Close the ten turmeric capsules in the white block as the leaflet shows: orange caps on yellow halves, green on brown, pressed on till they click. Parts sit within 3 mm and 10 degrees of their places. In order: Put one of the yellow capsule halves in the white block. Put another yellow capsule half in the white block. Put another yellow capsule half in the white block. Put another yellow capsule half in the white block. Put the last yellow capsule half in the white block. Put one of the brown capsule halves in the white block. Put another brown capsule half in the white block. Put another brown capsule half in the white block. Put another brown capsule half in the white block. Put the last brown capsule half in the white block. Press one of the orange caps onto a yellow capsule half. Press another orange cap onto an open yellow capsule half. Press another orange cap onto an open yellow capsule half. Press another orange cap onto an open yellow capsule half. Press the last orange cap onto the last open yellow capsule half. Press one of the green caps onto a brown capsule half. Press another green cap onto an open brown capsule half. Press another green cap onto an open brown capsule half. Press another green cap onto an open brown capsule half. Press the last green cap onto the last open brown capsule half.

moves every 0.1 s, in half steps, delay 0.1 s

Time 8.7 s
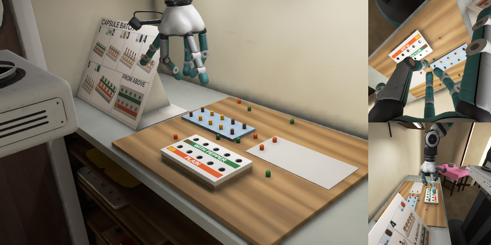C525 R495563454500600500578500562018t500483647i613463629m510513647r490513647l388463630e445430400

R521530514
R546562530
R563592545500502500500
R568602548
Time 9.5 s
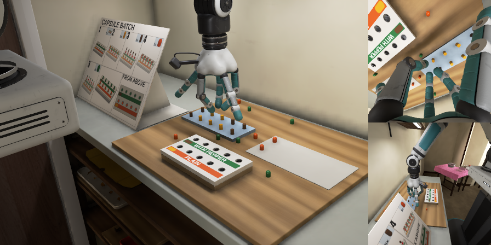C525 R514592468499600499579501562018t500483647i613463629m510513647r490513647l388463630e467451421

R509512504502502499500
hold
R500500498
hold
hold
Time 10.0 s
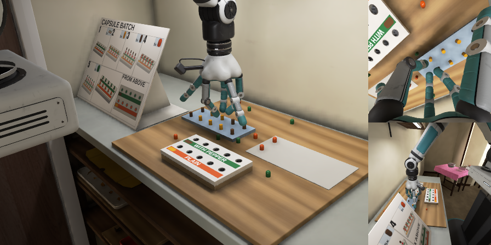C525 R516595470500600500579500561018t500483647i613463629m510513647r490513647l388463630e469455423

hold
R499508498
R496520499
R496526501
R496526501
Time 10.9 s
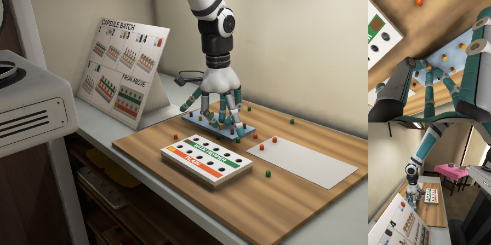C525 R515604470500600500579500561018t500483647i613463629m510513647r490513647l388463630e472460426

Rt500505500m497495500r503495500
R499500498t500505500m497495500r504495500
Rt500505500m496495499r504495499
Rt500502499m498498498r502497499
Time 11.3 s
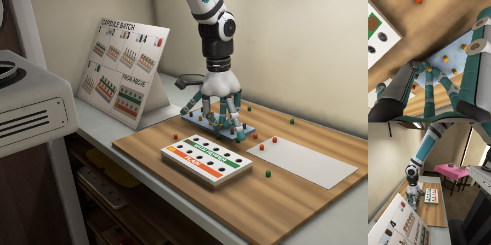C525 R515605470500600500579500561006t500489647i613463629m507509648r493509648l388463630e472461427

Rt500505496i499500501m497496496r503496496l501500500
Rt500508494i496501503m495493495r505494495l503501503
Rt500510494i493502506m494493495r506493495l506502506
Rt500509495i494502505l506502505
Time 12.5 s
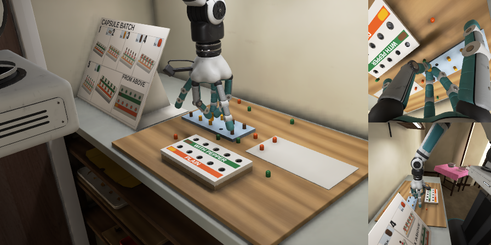C525 R506593460500600500579500561004t500490646i597468642m506508647r494508647l400467640e463446417

R435498430
R445500439
R456500452
R469500466
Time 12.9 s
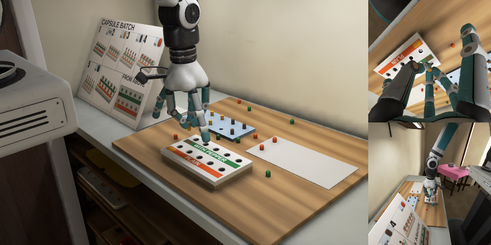C525 R493593446500600500579500562004t500490646i593470644m506508647r494508647l400467640e458440412

R481500479
R491500487
R496498493
hold
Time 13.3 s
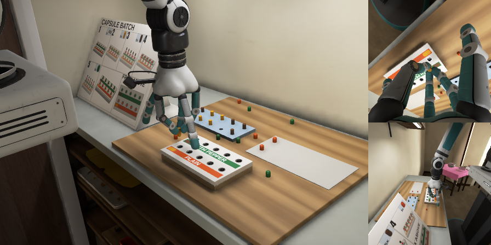C525 R489593443500600500579500562004t500490646i593470644m506508647r494508647l400467640e457439411

hold
hold
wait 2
R499510498
R499520498
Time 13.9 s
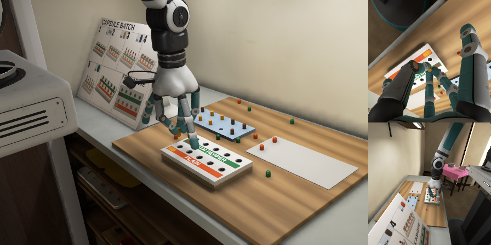C525 R489594443500600500579500562004t500490646i593470644m506508647r494508647l400467640e458439411

R499526498
R499526498
R499524498
R499520498
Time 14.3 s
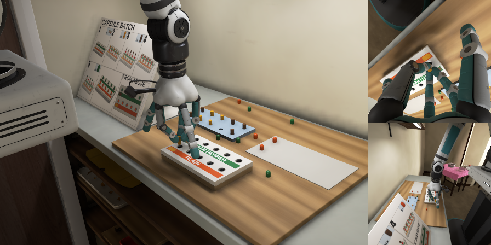C525 R489600443500600500579500562004t500490646i593470644m506508647r494508647l400467640e461443415

R499516498
R500510498
hold
hold
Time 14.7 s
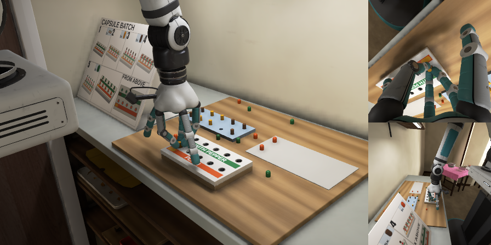C525 R489602443500600500579500562004t500489647i593470644m506508647r494507647l400467640e462445416

Rt500507496i499500500m496496497r504495497
R499498498t500502499m499498499r501498499
Rt500499500i501500500m500501500r500501500
R499496496i501500500
Rt500499500m501501500r499501500
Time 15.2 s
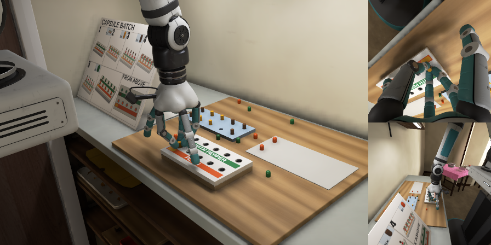C525 R489602443500600500579500562007t500488647i593470644m507509647r493508647l400467640e462444416

R500494498
R500484498t500497499m502502499r498502499
R500474498t500495499i506498496m503504499r497505499l496499497
R501470502t500496500i511496493m502504500l493498495
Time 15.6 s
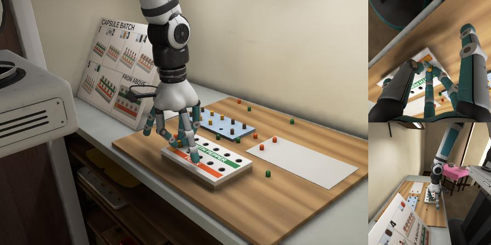C525 R489600443500600500579500562009t500487647i593470644m508509647r492509647l400467640e461443415

R507472512i512496492
R525480541i510497492l494498495
R542492570
R555500592i505499496l496499497
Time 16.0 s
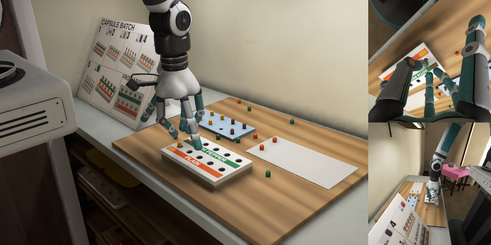C525 R491595447500600500579500562018t500483647i605466636m510513647r490513646l394466636e459441414

R560502599i505498496l496499497
R555502592l496499496
R547500578i504498496l496499496
R533500558i504499496
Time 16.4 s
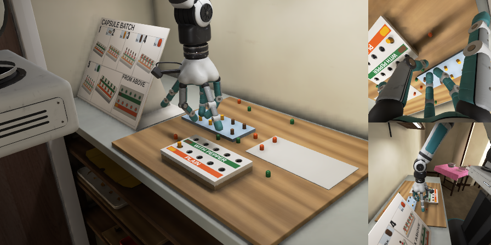C525 R505596470500600499579501562018t500482647i609465633m510513647r490514646l391465633e465453425

R523500539
R514498520
R506498508
hold
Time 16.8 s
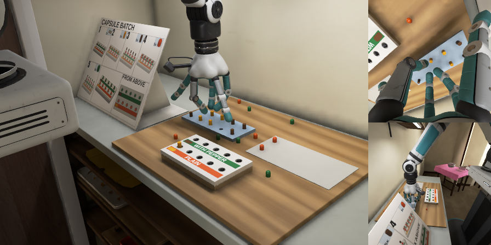C525 R509596478500600499579501562018t500482647i609465633m510513647r490514646l391465633e466456427

hold
hold
hold
hold
R499508498
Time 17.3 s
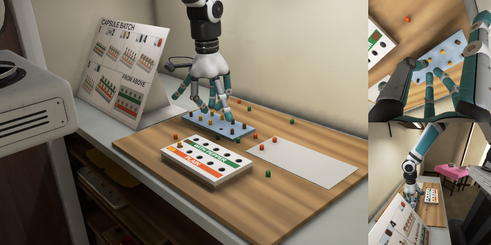C525 R509596478500600500579500562018t500482647i609465633m510513647r490514646l391465633e466456427

R497520497
R497526497
R497526497
R499524498
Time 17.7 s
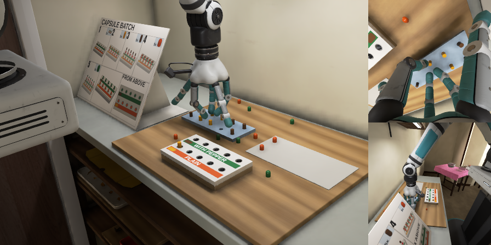C525 R509601478500600500579500562018t500482647i609465633m510513647r490514646l391465633e467459429

R499522498t500502500m499499500r501499501
R500514498t500506500m497496500r503497501
R500508498r503496500
Rt500506500m497496500r504495500
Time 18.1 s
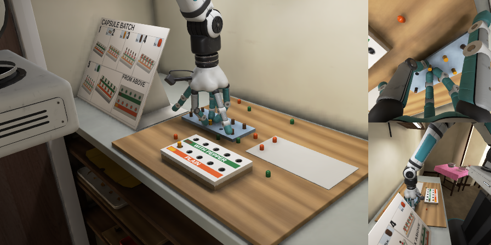C525 R509605479500600500579500562013t500486647i609465633m509511647r491512647l391465633e468461430

R499500498t500506500m496496500r504495500
Rt500506500m496496500r504495500
Rt500503498m498498498r502497498
Rt500506496i502499498m497496496r504495496l498499498
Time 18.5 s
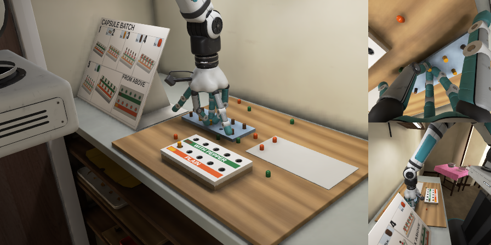C525 R509605479500600500579500562006t500490649i609465633m507509648r493509649l391465633e468462431

Rt500509493i499500501m495493494r505493493l501500501
Rt500510494i496501504l504501503
Ri494502505l506502504
R501490496i494502505l506502504
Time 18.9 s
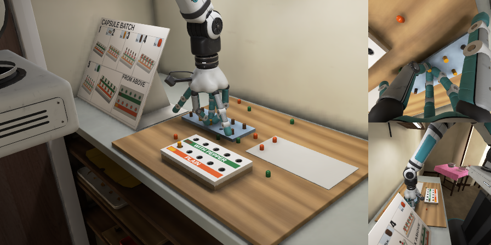C525 R509605479500600500579500562005t500491647i606465635m507508647r493509647l394466635e468462431

R501474496i495502504l506502504
R495458486r505493496l506502504
R489448470t500506496m496496497r504495497l507502504
R480452441l507502504
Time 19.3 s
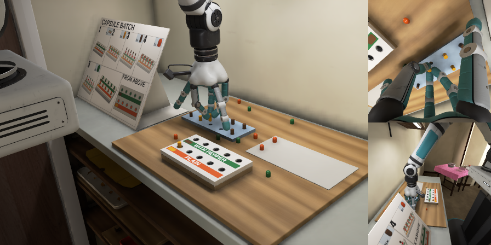C525 R508599477500600500579500562005t500491647i601467639m506508647r493509647l401468640e467458429

R470462408l506502503
R463476385t500506497l505502503
R461490383
R465500392t500507496m496495496r505493496
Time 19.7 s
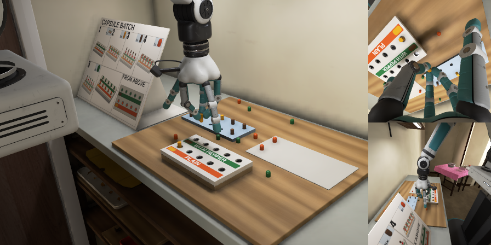C525 R501592457500600501579499562005t500490647i601468640m506508647r493509647l408470644e462446418

R470500408i499500500m496496497r504494497l502500501
R475500428t500506496r504495497l501500500
R482500448t500506497
R490500467i497501502
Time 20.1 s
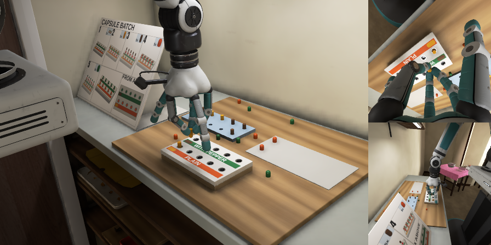C525 R495593438500600500579500562005t500490646i599468640m506508646r493509647l411471645e460439408

R494498482i495501503l499500500
R498498493
hold
hold
hold
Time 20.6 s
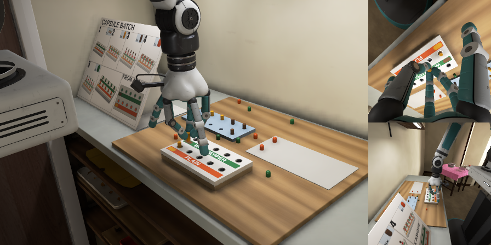C525 R494593436500600500579500562005t500490647i595469643m506508646r493509647l409471645e460438407

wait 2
R499510498
R499520496
R499526498
R499526498
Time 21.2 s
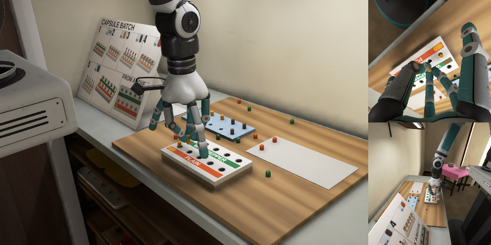C525 R494595436500600500579500562005t500490647i594469643m506508646r493509647l409471645e461440408

R499524498
R499522496
R501516496
R500510498
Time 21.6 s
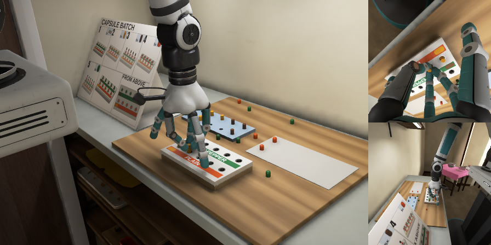C525 R494601436500600500579500562005t500490647i594469643m506508646r493509647l409471645e465444411

hold
Rt500507496i499501501
Rt500508496i498501501m496495497r505494496l501500500
Rt500509495m495494496
Rt500507496i499500500m496496497r504495497
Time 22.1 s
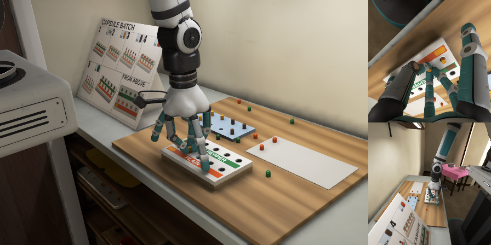C525 R494602436500600500579500562005t500490647i593470644m506508646r493509647l410471645e466444412

R499500498t500502499i501500499m499499499r501498499l499500500
R499498498t500499500m500501500r500501500
Rm500501500
R499496498t500499500m500501500r499501500
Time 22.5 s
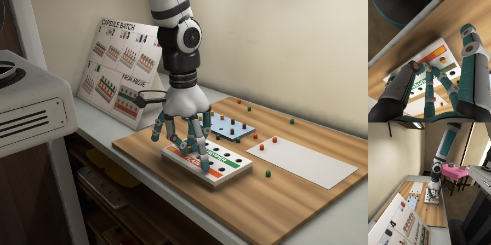C525 R494602436500600500579500562007t500489647i593470643m507509647r493510647l409471645e466444412

Rt500499500m501501500r499501500
R499494498t500497500m502503500r498502500
R499484496t500495500i506498497m503504500r497504500l493498496
R499474498i513496492r498503500l487496492
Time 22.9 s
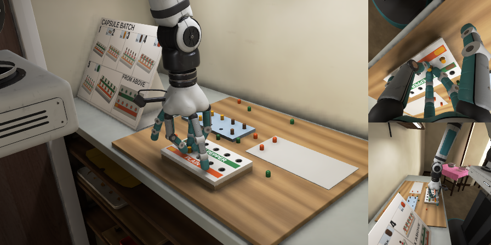C525 R494600436500600500579500562013t500486647i595469642m509512647r491512647l408470644e465443411

R500470502i514495490m501502500l484495489
R501472513500496500500i510497492l488496491
R508480541500488500500i508497493l490496492
R514490576500482500500l493498494
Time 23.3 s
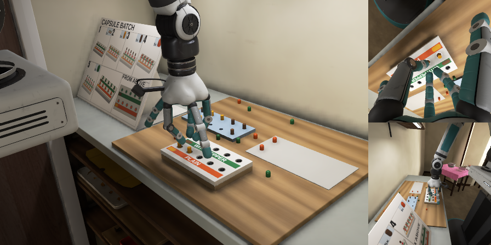C525 R495595440500600500576500565018t500483647i609465633m510513647r490514647l392465633e461441410

R517498605500474500500l495498496
R519500620500470500500
R521500623500470500500i501500499
R519502614502470500500
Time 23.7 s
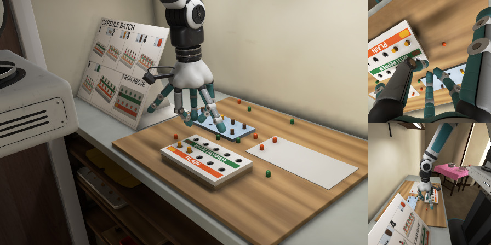C525 R499595465500600499561501579018t500483647i612463630m510513647r490514647l387463629e461448422

R515502597502474500500
R513500580502480500500
R509500556502486499500
R505500536502490499500
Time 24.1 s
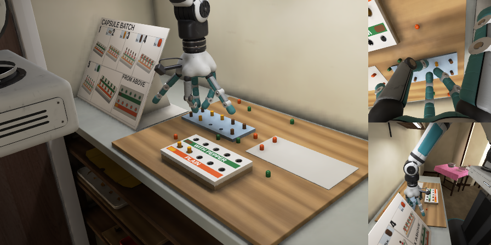C525 R502595483500600499548501588018t500483647i613463629m510513647r490514647l387463629e462454429

R503498519
R502498507502498500500
hold
hold
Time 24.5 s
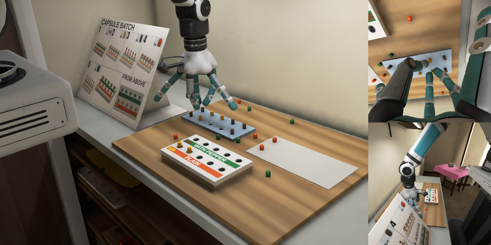C525 R502596487500600500545500589018t500483647i613463629m510513647r490514647l387463629e462457431

hold
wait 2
R499510498
R499520498
R499526498
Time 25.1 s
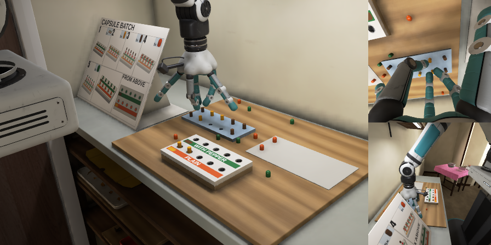C525 R502597487500600500545500589018t500483647i613463629m510513647r490514647l387463629e463458432

R499524498
R499524498
R500520498t500503500m499499500r502498500
R500514498t500506500m497496500r504495500
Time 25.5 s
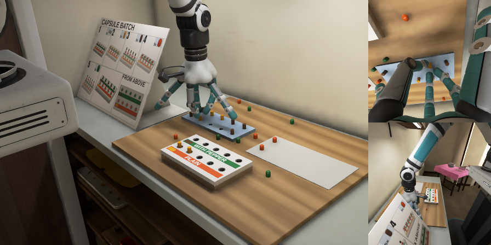C525 R502603487500600500545500589018t500483647i613463629m510513647r490514647l387463629e464462434

R499508498t500506499
R499504498t500506499m497496500r504495499
Rt500506500m497495500r504495499
Rt500501500m499499499r501498499
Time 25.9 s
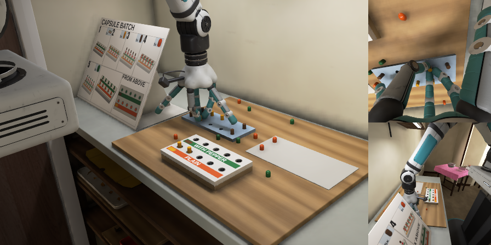C525 R502605487500600500545500589008t500489647i613463629m508510647r493510647l387463629e465463435

Rt500503497i499500501m497497497r503496497l501500501
Rt500507494i494502505m495494495r505494495l504501503
Rt500509494m495493495r506493495l507502506
R500494498i494502505m495494496l506502505
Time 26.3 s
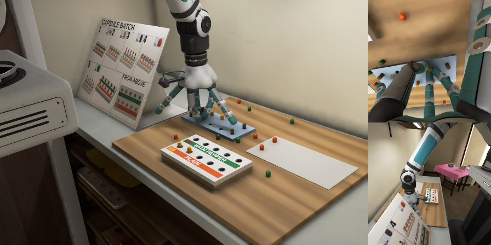C525 R502605487500600500545500589005t500490646i610464632m507509647r494508647l390464631e465463435

R500482498i494502505l506502505
R500466494i494502505l506502505
R500452477500504500500i494502504l506502505
R497448456500510500500i494502504l506502504
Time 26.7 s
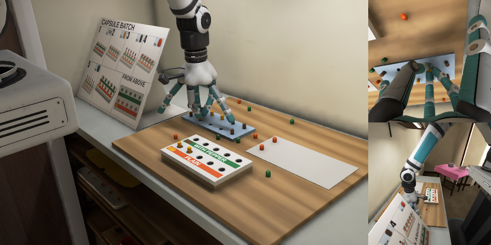C525 R502602487500600500545500589005t500490646i604466637m507509647r494508647l396466637e464460433

R495456420500516500500i494502504l504502503
R495468389500522500500i493502504l502501501
R495484373500526502500i494502504l503501502
R494494369498528501500
